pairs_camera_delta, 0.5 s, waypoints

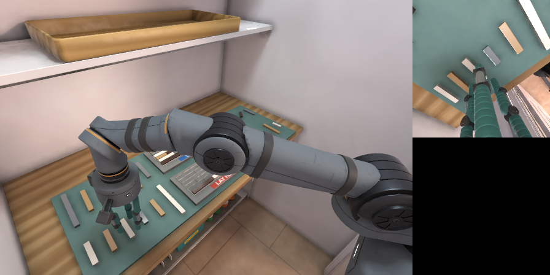R -220 243 586, -6 81 58, 72 -37 59, 38. Camera 612, 4 -79 -61

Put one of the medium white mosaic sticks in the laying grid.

position x=-5 y=+19 z=+17 rotation rx=+1.2 ry=-0.4 rz=+1.0 grip=-19
